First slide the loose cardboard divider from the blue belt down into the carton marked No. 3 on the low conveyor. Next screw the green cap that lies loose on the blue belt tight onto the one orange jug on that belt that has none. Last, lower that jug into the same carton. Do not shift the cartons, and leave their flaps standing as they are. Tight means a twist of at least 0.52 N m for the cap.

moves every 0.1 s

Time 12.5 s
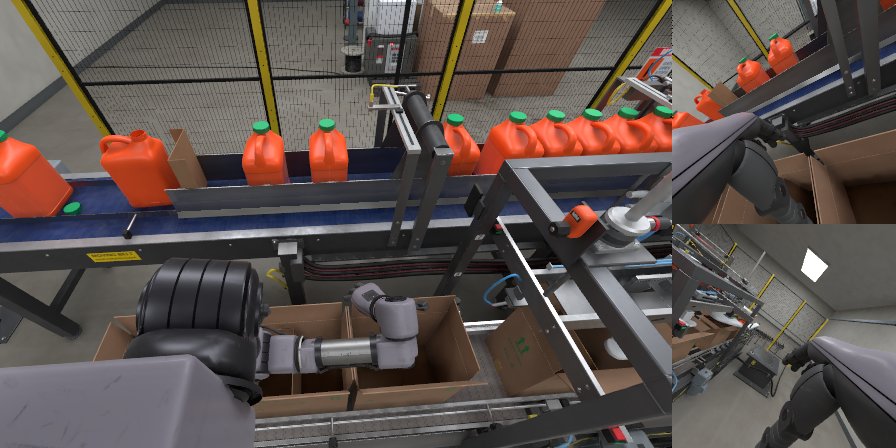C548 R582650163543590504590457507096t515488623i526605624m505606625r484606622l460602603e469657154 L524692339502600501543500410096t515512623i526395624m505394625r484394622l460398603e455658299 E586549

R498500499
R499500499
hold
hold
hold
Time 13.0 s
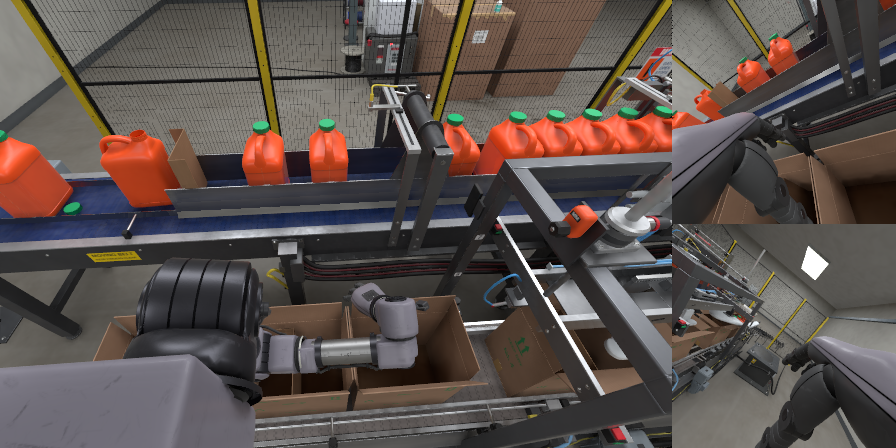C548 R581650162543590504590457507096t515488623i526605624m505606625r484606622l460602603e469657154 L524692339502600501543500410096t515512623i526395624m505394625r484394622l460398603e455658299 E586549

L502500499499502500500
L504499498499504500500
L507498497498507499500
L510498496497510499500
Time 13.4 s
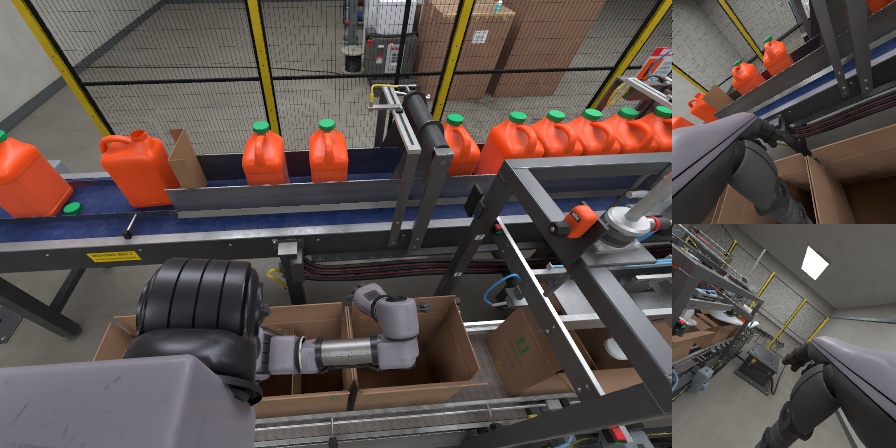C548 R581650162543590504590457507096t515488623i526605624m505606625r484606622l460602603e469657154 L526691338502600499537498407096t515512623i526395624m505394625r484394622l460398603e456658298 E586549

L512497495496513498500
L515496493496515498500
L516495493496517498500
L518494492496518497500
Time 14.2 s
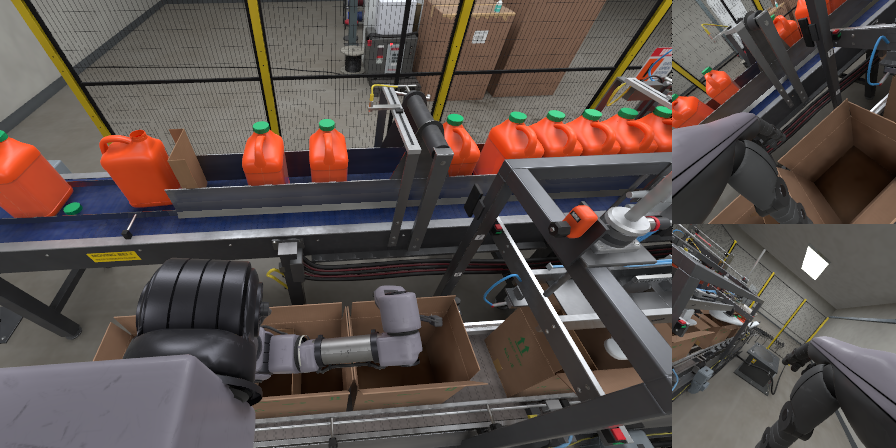C548 R581650162543590504590457507096t515488623i526605624m505606625r484606622l460602603e469657154 L540687332505599487488487402096t515512623i526395624m505394625r484394622l460398603e457658299 E586549

L516491491499519496500
L515490491500518496500
L515489492501517495500
L515489491501518495500
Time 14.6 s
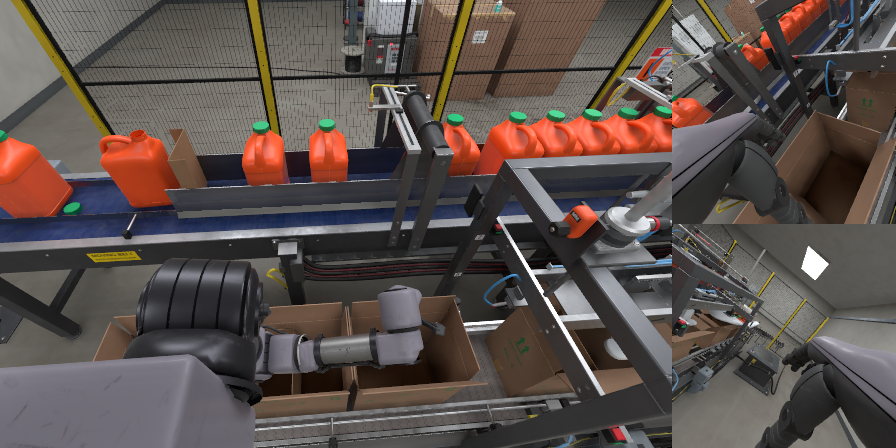C548 R581650162543590504590457507096t515488623i526605624m505606625r484606622l460602603e469657154 L547682328507599485460489409096t515512623i526395624m505394625r484394622l460398603e457658299 E586549

L514488491502518495500
L514487491502518495500
L514486491503518494500
L513486491504517494500
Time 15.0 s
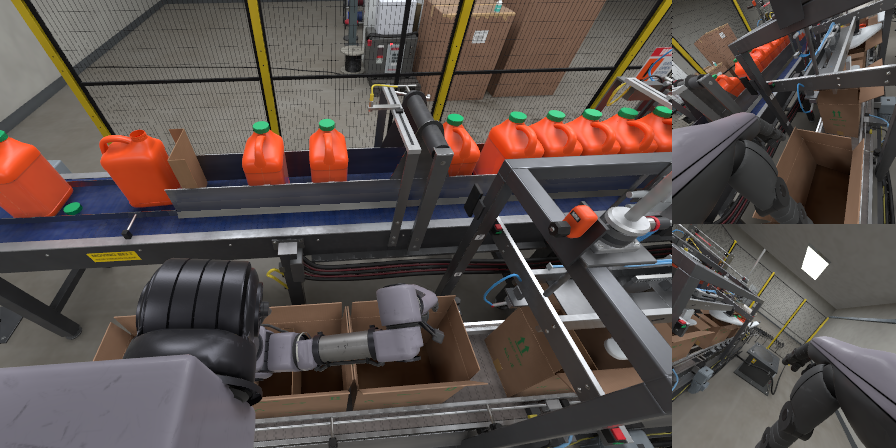C548 R581650162543590504590457507096t515488623i526605624m505606625r484606622l460602603e469657154 L553677324510599487436496423096t515512623i526395624m505394625r484394622l460398603e457658299 E586549

L512485491504517494500
L513485490504517494500
L512484491505516493500
L511483490506516492500
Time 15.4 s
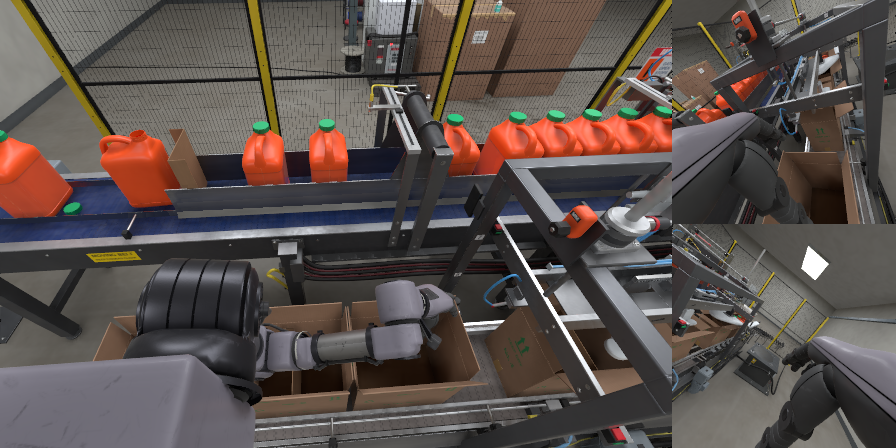C548 R581650162543590504590457507096t515488623i526605624m505606625r484606622l460602603e469657154 L559670320516598491419508442096t515512623i526395624m505394625r484394622l460398603e457658300 E586549

L511482491507516492500
L511482491507515492500
L510481491507515492500
L509481490507514492500
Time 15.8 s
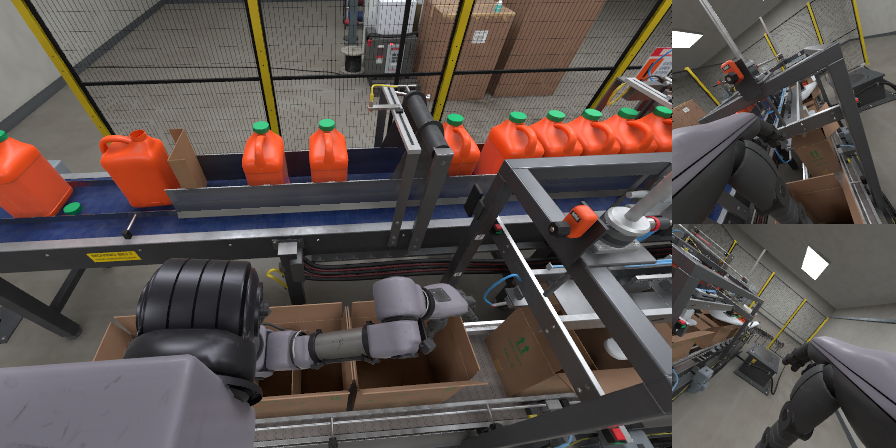C548 R581650162543590503590457507096t515488623i526605624m505606625r484606622l460602603e469657154 L564662316526596497409524465096t515512623i526395624m505394625r484394622l460398603e457658300 E586549

L509480491508513491500
L508481491508513491500
L506484493507511493500
L505487494505508494500
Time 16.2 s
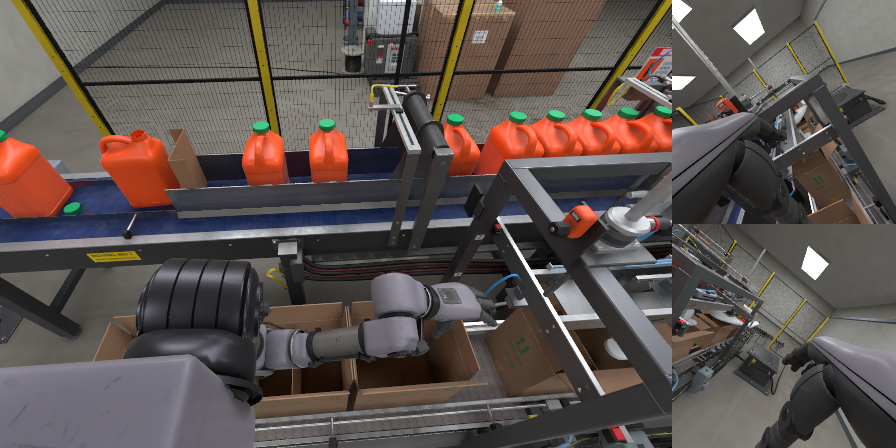C548 R581650162543590504590457507096t515488623i526605624m505606625r484606622l460602603e469657154 L568653313538593502408538486096t515512623i526395624m505394625r484394622l460398603e458658300 E586549

L504491496503505495500
L503494498502504497500
L501497499501502499500
hold
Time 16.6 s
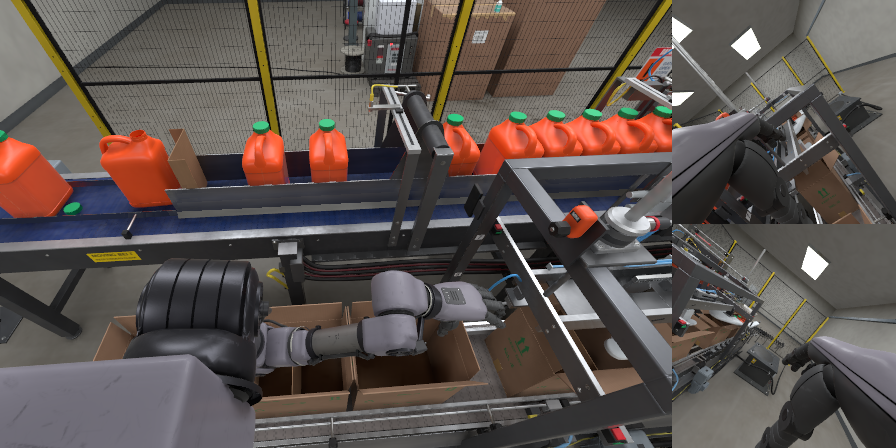C548 R581650162543590504590457507096t515488623i526605624m505606625r484606622l460602603e469657154 L569650312542591503410542493096t515512623i526395624m505394625r484394622l460398603e458658301 E586549

hold
hold
hold
B499503502
B497507504
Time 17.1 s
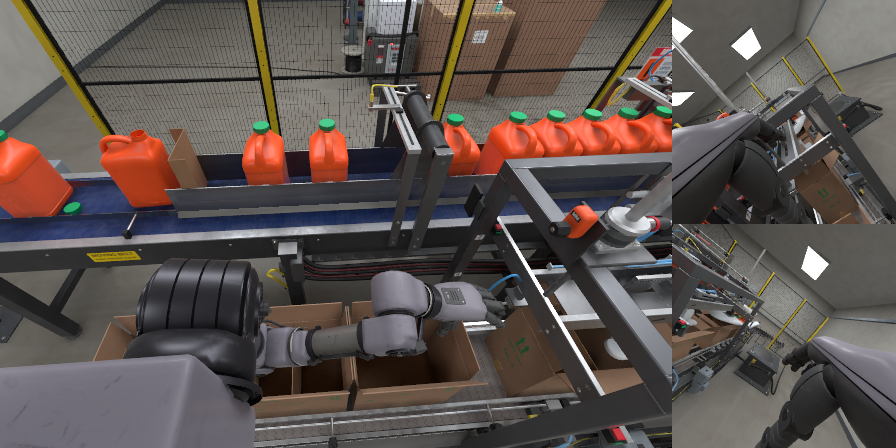C548 R581650162543590503590457507096t515488623i526605624m505606625r484606622l460602603e469657154 L569650312542591503410542493096t515512623i526395624m505394625r484394622l460398603e457658301 E586549

B494512507
B492518510
B490523513
B488527516
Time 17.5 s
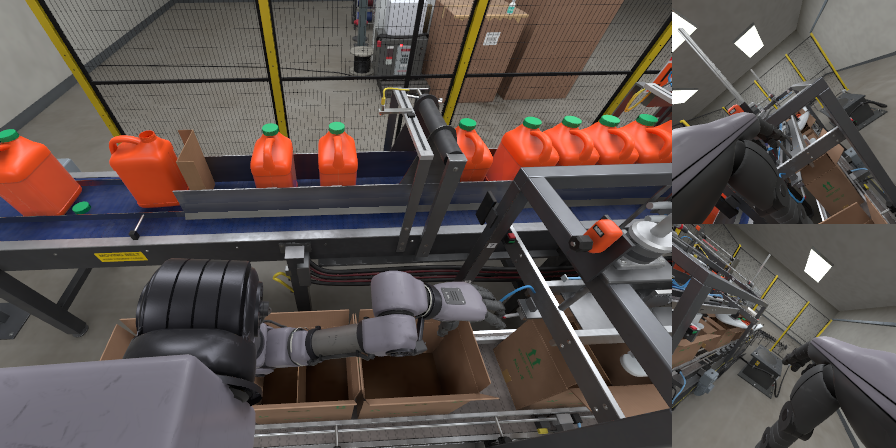C548 R581650162543590504590457507096t515488623i526605624m505606625r484606622l460602603e469657154 L569650312542591503410542493096t515512623i526395624m505394625r484394622l460398603e457658301 E586549

B485532519
B483536521
B481541524
B480544526
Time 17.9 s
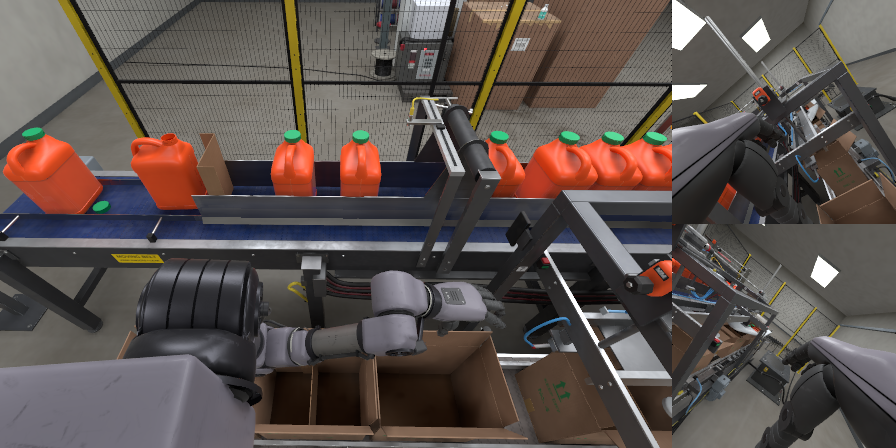C548 R581650162543590503590457507096t515488623i526605624m505606625r484606622l460602603e469657154 L569650312542591503410542493096t515512623i526395624m505394625r484394622l460398603e457658301 E586549

B478549529
B476551530
B474554532
B473556533
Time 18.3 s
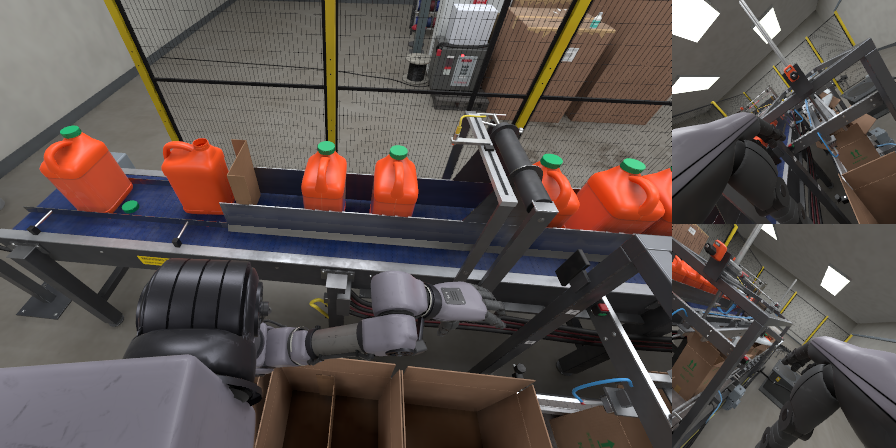C548 R581650162542590503590457507096t515488623i526605624m505606625r484606622l460602603e469657154 L569650312542591503410542493096t515512623i526395624m505394625r484394622l460398603e457658301 E586549

B472559535
B471561536
B471562537
B469565539
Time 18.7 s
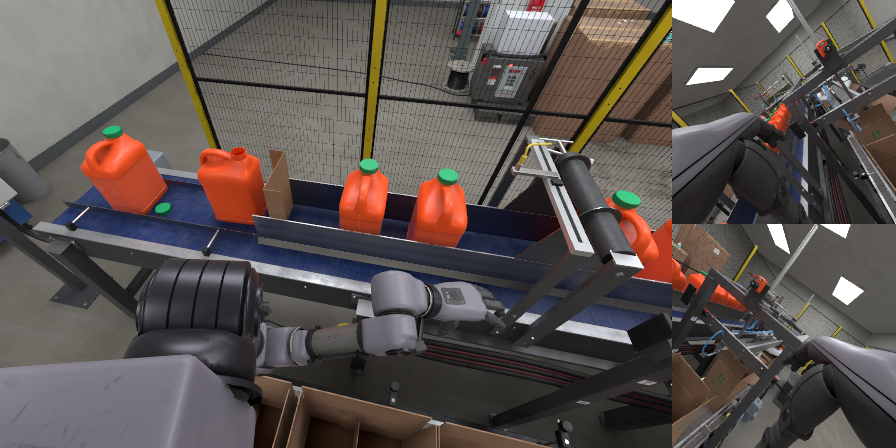C548 R581650162543590503590457507096t515488623i526605624m505606625r484606622l460602603e469657154 L569650312542591503410542493096t515512623i526395624m505394625r484394622l460398603e457658301 E586549

B468566540
B469565539
B469565538
B468566539
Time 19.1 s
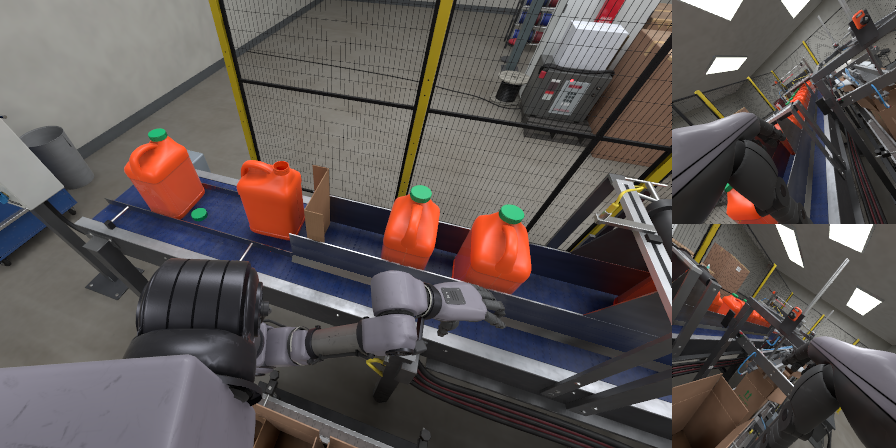C548 R581650162543590503590457507096t515488623i526605624m505606625r484606622l460602603e469657154 L569650312542591503410542493096t515512623i526395624m505394625r484394622l460398603e457658301 E586549

B469566539
B469566539
B470563537
B471561536
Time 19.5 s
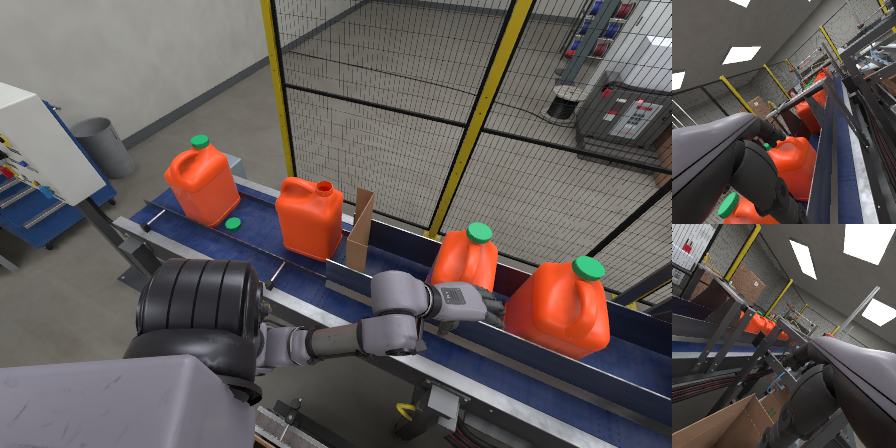C548 R581650162543590503590457507096t515488623i526605624m505606625r484606622l460602603e469657154 L569650312542591503410542493096t515512623i526395624m505394625r484394622l460398603e457658301 E586549

B472558535
B473557534
B475554532
B477551530
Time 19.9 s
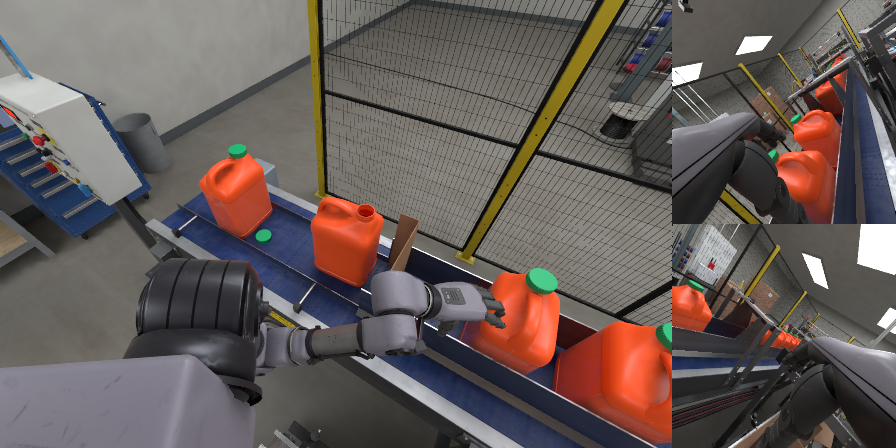C548 R581650162543590503590457507096t515488623i526605624m505606625r484606622l460602603e469657154 L569650312542591503410542493096t515512623i526395624m505394625r484394622l460398603e457658301 E586549

B478548528
B479544526
B481540524
B483536521
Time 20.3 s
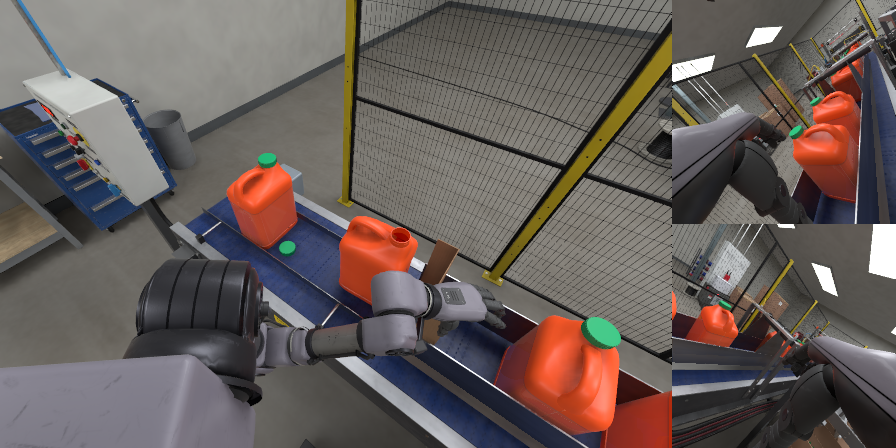C548 R581651162542590503590457507096t515488623i526605624m505606625r484606622l460602603e469657154 L569650312542591503410542493096t515512623i526395624m505394625r484394622l460398603e457658301 E586549

B486532518
B488526516
B490521513
B492517510
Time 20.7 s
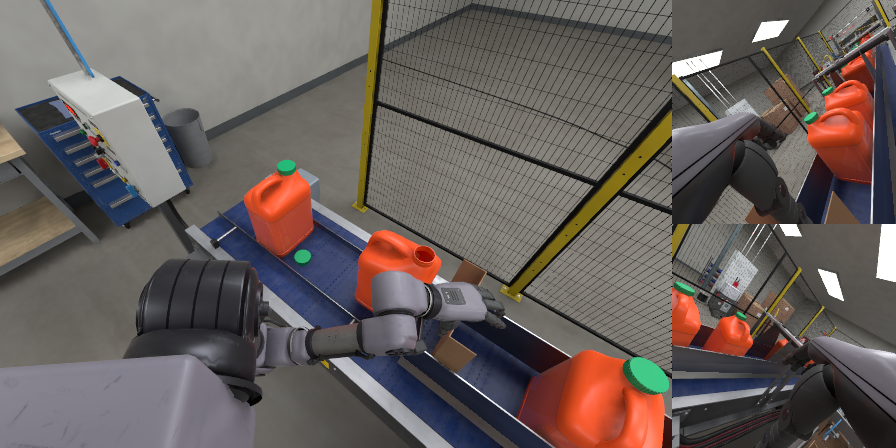C548 R581650162543590503590457507096t515488623i526605624m505606625r484606622l460602603e469657154 L569650312542591503410542493096t515512623i526395624m505394625r484394622l460398603e457658301 E586549

B495512507
B498507504
hold
hold
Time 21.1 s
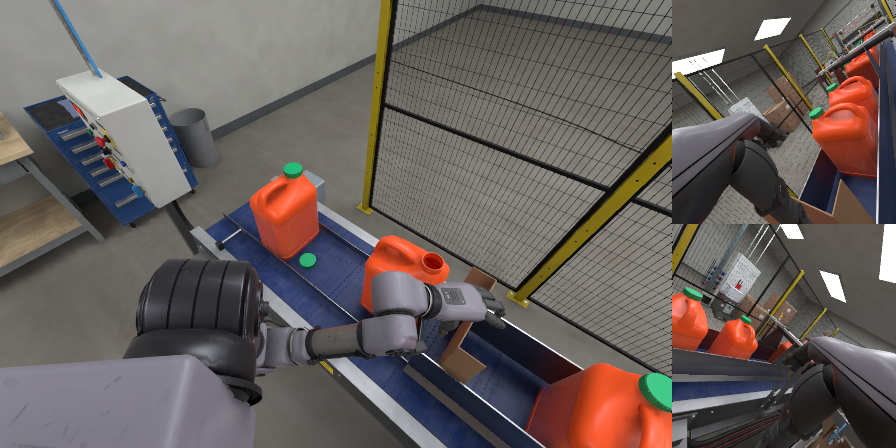C548 R581650162543590503590457507096t515488623i526605624m505606625r484606622l460602603e469657154 L569650312542591503410542493096t515512623i526395624m505394625r484394622l460398603e457658301 E586549

hold
hold
hold
E488503
E462510
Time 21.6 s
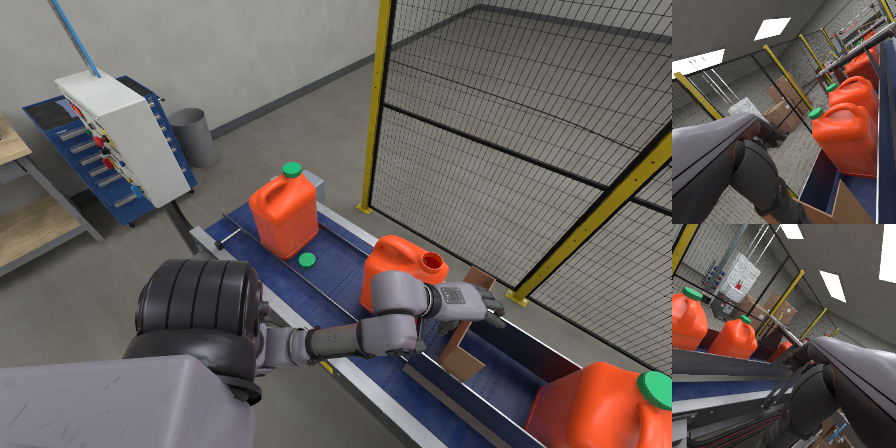C548 R582650163543590504590457508096t515488623i526605624m505606625r484606622l460602603e469657153 L568650313542591504410542492096t515512623i526395624m505394625r484394622l460398603e457658301 E585549

E429520
E398529
E374536
E362540
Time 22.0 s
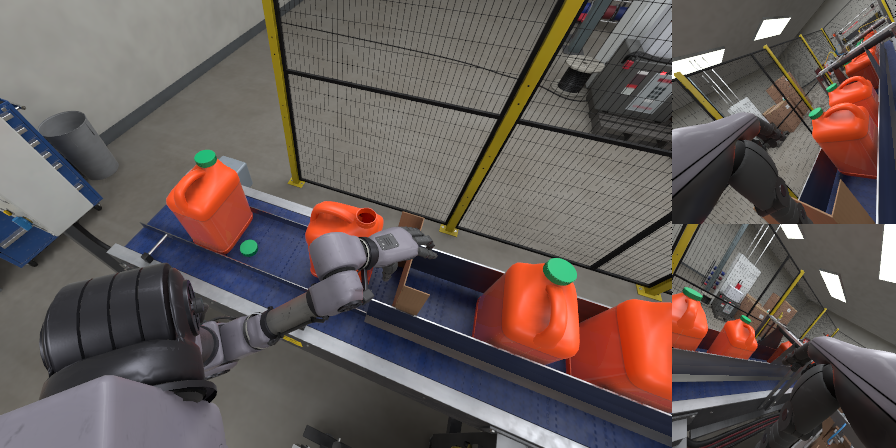C555 R602648200538590520580457541096t515488623i526605624m505606625r484606622l460602603e501655149 L533648333538591519419542459096t515512623i526395624m505394625r484394622l460398603e434656281 E563555

E363539
E377535
E403528
E439518
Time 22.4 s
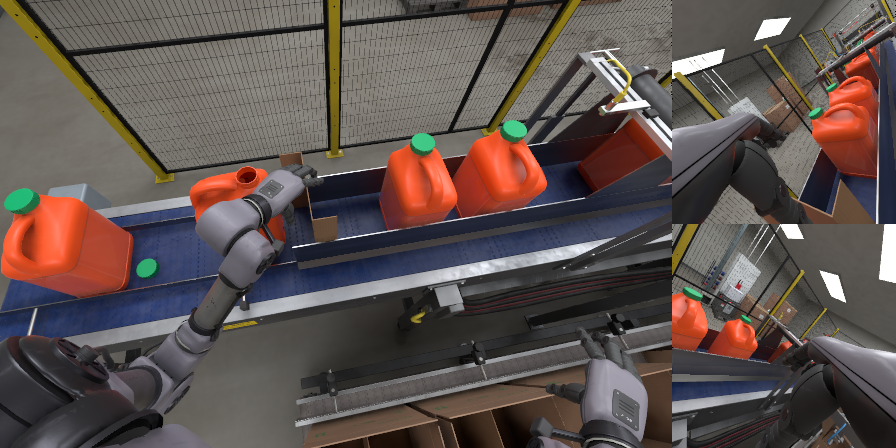C564 R604646260522590537547457577096t515488623i526605624m505606625r484606622l460602603e545653164 L476646338522591536453542423096t515512623i526395624m505394625r484394622l460398603e419653241 E532564

hold
hold
hold
hold
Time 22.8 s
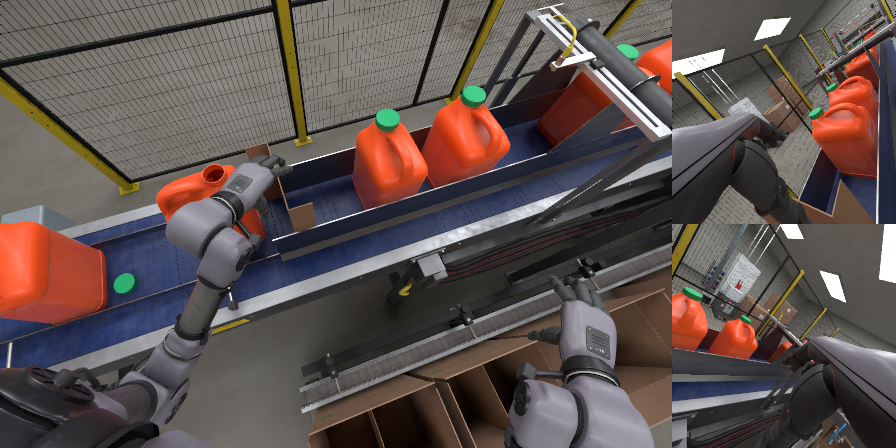C565 R601645271518590539539457582096t515488623i526605624m505606625r484606622l460602603e552652169 L465645335518591538461542418096t515512623i526395624m505394625r484394622l460398603e419653233 E526566

hold
hold
L499501502500502500500t500499500i500501500m500501500r500501500l500501500
L499502505499504501500t500496501i500504501m500504500r500505500l501503502
L497502508498506502500t500493501i499507501m500508500r501508500l501505503
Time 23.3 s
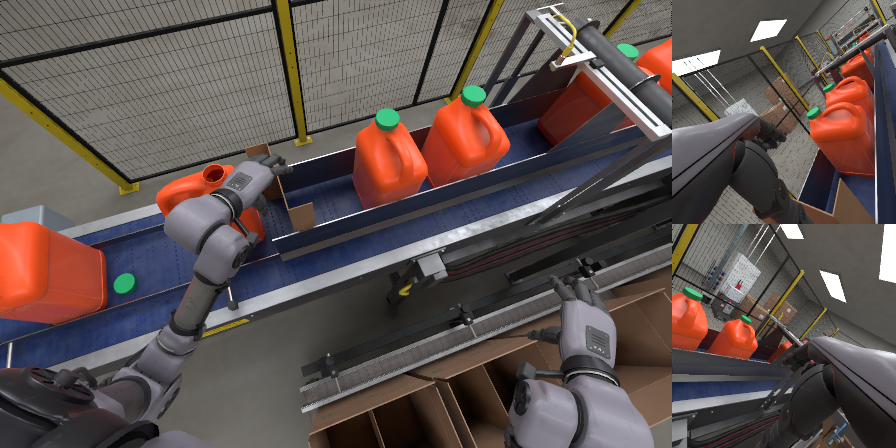C565 R601645271518590539539457582096t515488623i526605624m505606625r484606622l460602603e552652169 L465646337519591536458541419096t515509624i526398625m505397625r484397622l461400604e415652235 E526566

L497503512498508503500t500491501i499509501m500510500r501510500l502507504
L496505516498511504500t500490500i499510500m500511500r501510500l502507503
L496506519497514504500t500489500i499510500m500511500r501510500l502507503
L494507521496516505500t500489500i499510500m500511500r501510500l502508502
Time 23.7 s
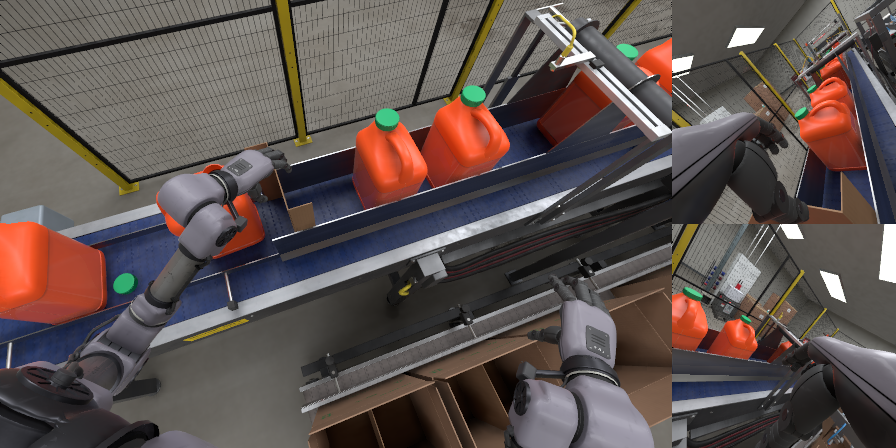C565 R601645271518590539539457582096t515488623i526605624m505606625r484606622l460602603e552652169 L463649344519594529441535427070t515496624i524411626m505411625r485410622l463409608e401645248 E526566

L493507522496517505500t500489500i499510500m500510500r501510500l502509501
L494508522496517505500t500498500i500505500
L494508522496516505500t500489500i500503500m500502500r500505500l501505500
L494507522496516505500t499500500m500501500r500501500l500502500
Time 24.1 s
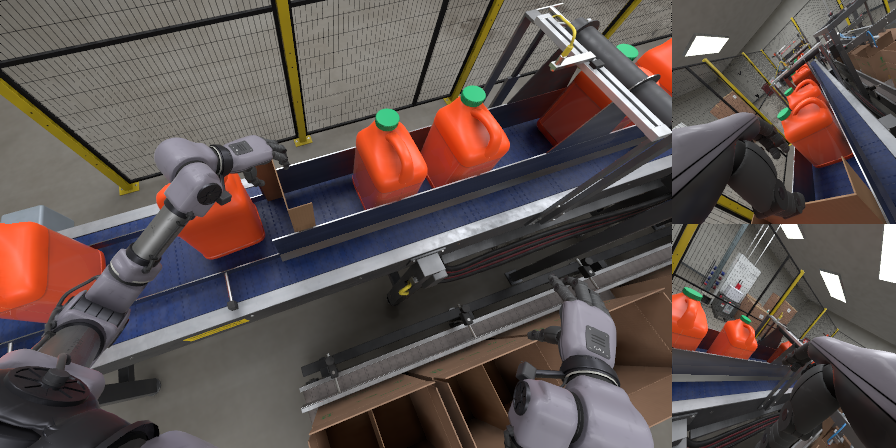C565 R601645271518590539539457582096t515488623i526605624m505606625r484606622l460602603e552652169 L460652353517597519422525443053t515486625i524418626m505418625r486419622l465418609e393636263 E526566

L494507522496516505500t500497500i500504500m500504500r500503500l501504500
L494507522496516505500t500496500m500502500
L495507522496516505500t501479497i499510499m500505499
L495507522496516505500t500499500i500501500m500501500r500501500
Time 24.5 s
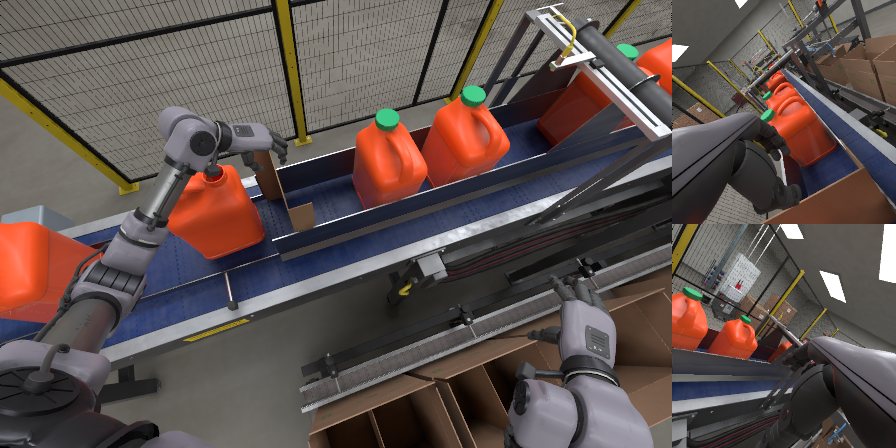C565 R601645271518590539539457582096t515488623i526605624m505606625r484606622l460602603e552652169 L457656362513599509409515462036t515475624i523426625m505422625r486421622l465422609e399633276 E526566

L496506519497515505500i500499500m500501500
L497505516497512504500
L498504513497510503500
L498503510498507503500
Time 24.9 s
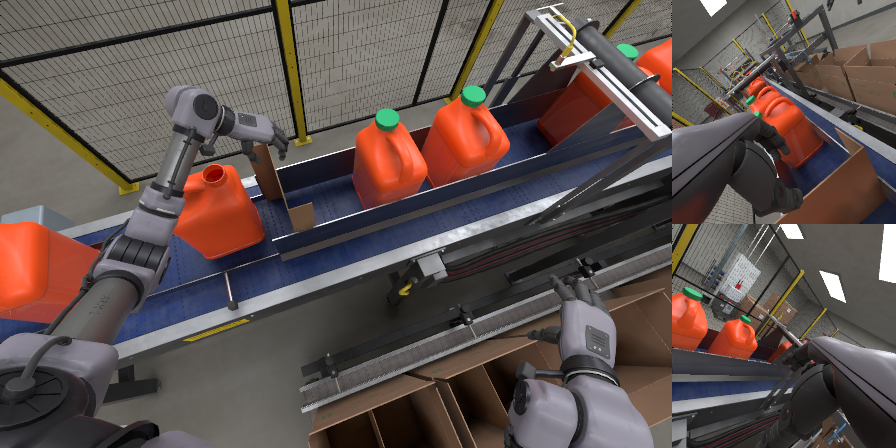C565 R601645271518590539539457582096t515488623i526605624m505606625r484606622l460602603e552652169 L456658368509600502403509479046t515484624i523423626m505422625r486422622l465422609e410629287 E526566

L498502506499504502500
L499501503500502501500
hold
L500500500
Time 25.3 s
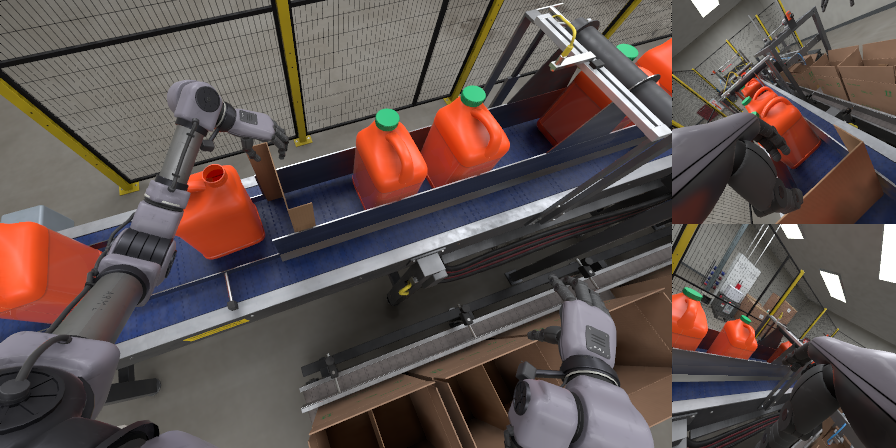C565 R601645271518590539539457582096t515488623i526605624m505606625r484606622l460602603e552652169 L456658370508600501402508482046t515484624i523423626m505422625r486422622l465422609e413628290 E526566

hold
L500501500t500498500i500502500m500501500r500502500l501503500
L500506500t500495500i499505500m500505500r500505500l501506500
L501514501t500495500l501506500
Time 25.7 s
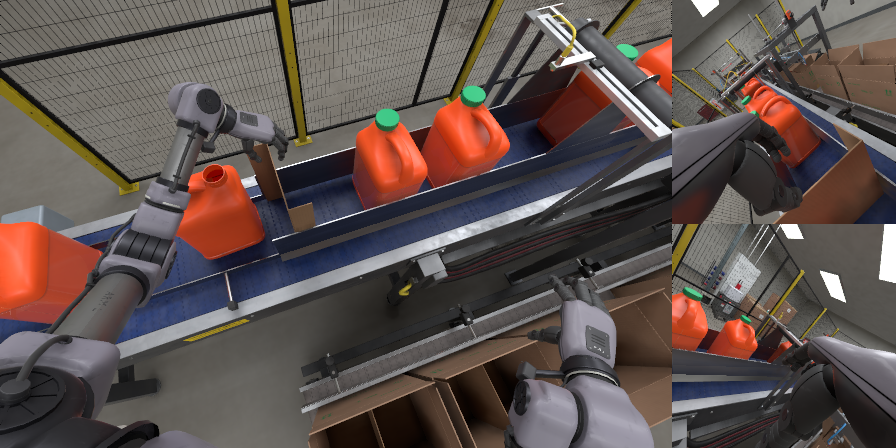C565 R601645271518590539539457582096t515488623i526605624m505606625r484606622l460602603e552652169 L455660370508600502402508481040t515481625i523426626m505425625r487425622l466426609e413629290 E526566

L501525501t500495500i499505500m500505500r500505500l501504500
L502533502t500499500i500501500m500500501r500504500
L501537501t501491498i500506499m500502500l500501500
L501535501t500499500i500501500
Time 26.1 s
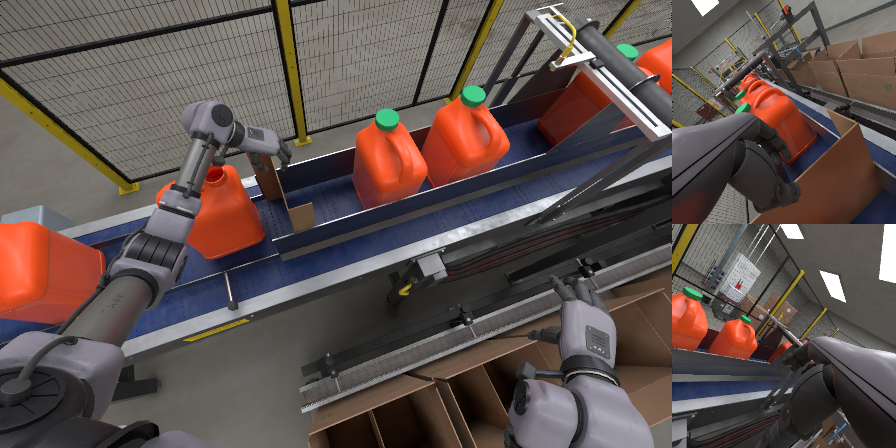C565 R601645271518590539539457582096t515488623i526605624m505606625r484606622l460602603e552652169 L456674370508600501402508482030t515475624i522431625m505428625r487429622l467429609e417631289 E526566

L500532500t500497499i500502499
L500528500t500490498i500505499m500504499
L500520500t500501500i500499500m500501500
L500512500t500504501
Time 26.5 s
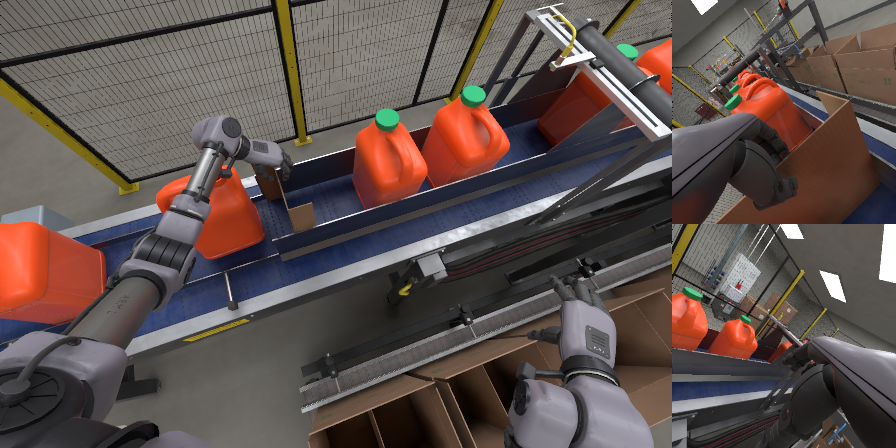C565 R601645271518590539539457582096t515488623i526605624m505606625r484606622l460602603e552652169 L456685370508600501402508482025t515472623i522432625m505431625r487430622l467429609e420632289 E526566

L500505501
L500502500
hold
hold
Lt500499500i500501500m500501500r500502500l500502500
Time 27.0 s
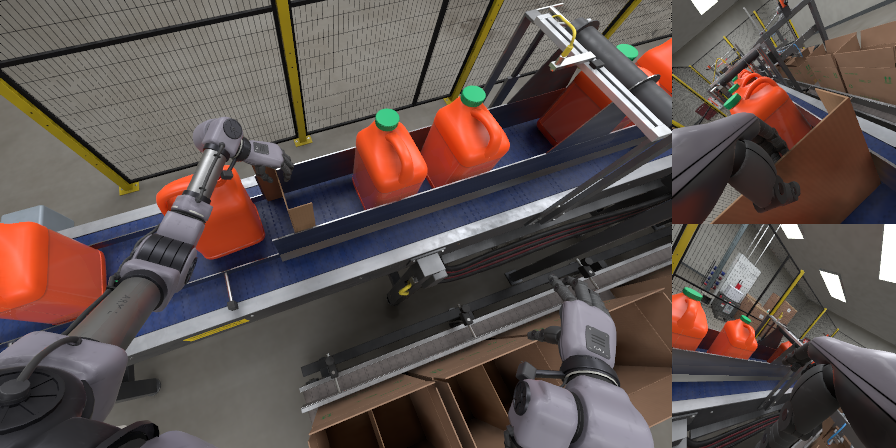C565 R601645271518590539539457582096t515488623i526605624m505606625r484606622l460602603e552652169 L456686370508600502402508482031t515476624i523430625m505430625r487430622l467429609e421632289 E526566

Lt500496500i500504500m500505500r500505500l501505500
Lr500505500
Lt500496500i500504500m500505500r500505500l501505500
Lt500496500i500504500m500505500r500505500l501504500
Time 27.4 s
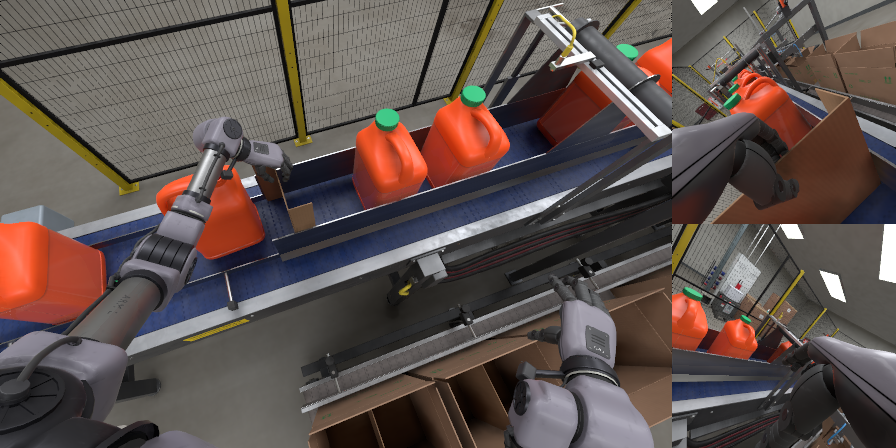C565 R601645271518590539539457582096t515488623i526605624m505606625r484606622l460602603e552652169 L456686370508600502402508482022t515472624i522434625m505435625r488435622l468434609e421632288 E526566

Li500504500m500505500r500505500l501504500
Lt500496500i500504500m500505500r500505500l501504500
Lt500496500i500504500m500505500r500505500l501504500
Lt500496500i500504500m500505500r500505500l501504500
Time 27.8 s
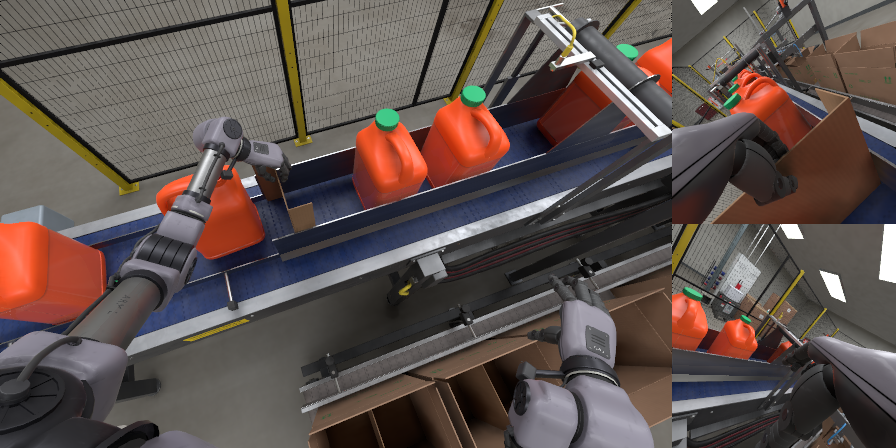C565 R601645271518590539539457582096t515488623i526605624m505606625r484606622l460602603e552652169 L456686370508600502402508482012t515468624i522439625m505442625r488441622l469439609e421632288 E526566

Lt500496500i500504500m500505500r500505500l501504500
Lt500496500i500504500m500505500r500506500l501504500
Lt500496500i500505500m500505500l501504500
Lt500496500i500505500l501504500
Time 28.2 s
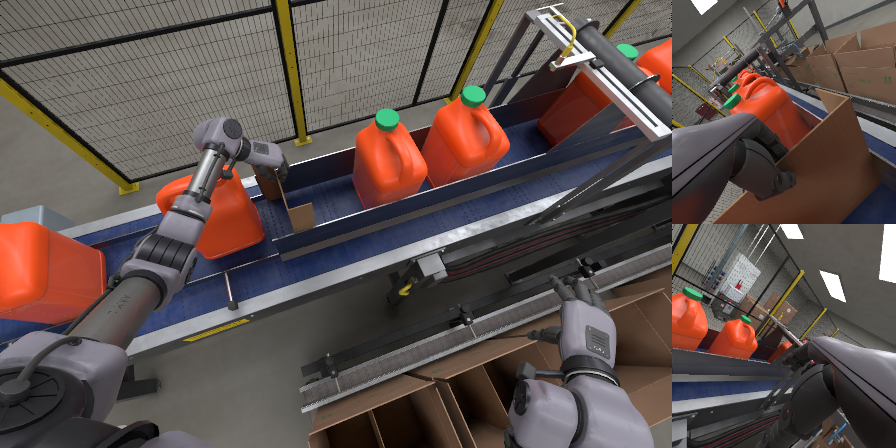C565 R601645271518590539539457582096t515488623i526605624m505606625r484606622l460602603e552652169 L456686370508600502402508482002t515463624i521444625m505448626r489448622l470444609e421632289 E526566

Lt500496500i500505500m500501500l501504500
Lt500493497i500503498m500503498r500503500l501505500
Lt502477490i499511495m500507496r500504500l501504500
Lt505465481i499518491m500511494
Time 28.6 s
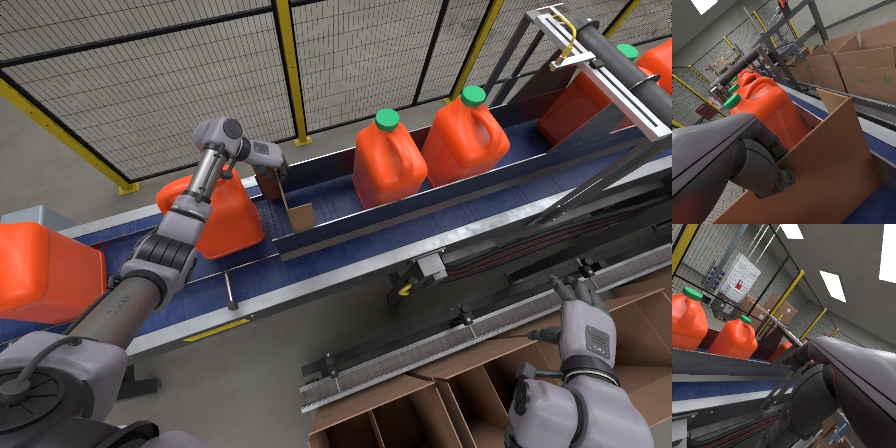C565 R601645271518590539539457582096t515488623i526605624m505606625r484606622l460602603e552652169 L456686370508600502402508482000t515461624i521446625m505449625r489450622l471450609e421632289 E526566

Lt506463478i498520489m500512493r501507497
Lt505464479i498521489m500513493r501508496l500501500
hold
hold
